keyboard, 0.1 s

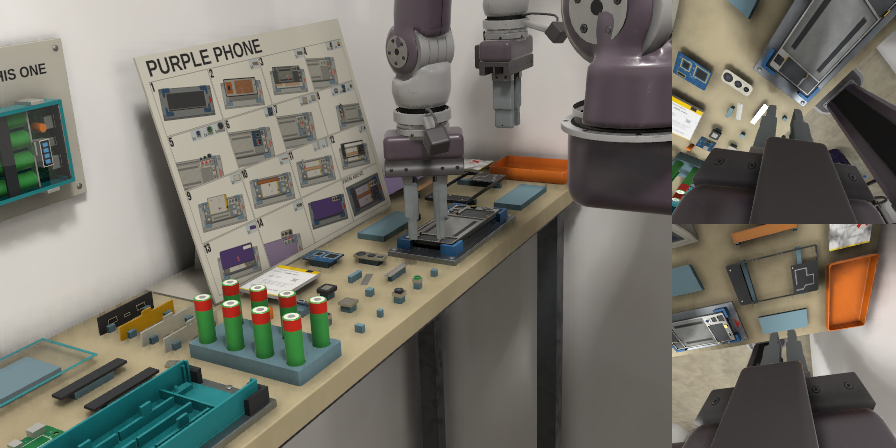R 246 267 1288, 0 100 -1, 56 0 83, 12. L 90 339 1006, 0 100 1, 99 0 -10, 23. Base. Camera 394, -2 31 95, 100 7 0

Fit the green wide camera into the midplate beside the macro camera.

L> a2 s11 e4
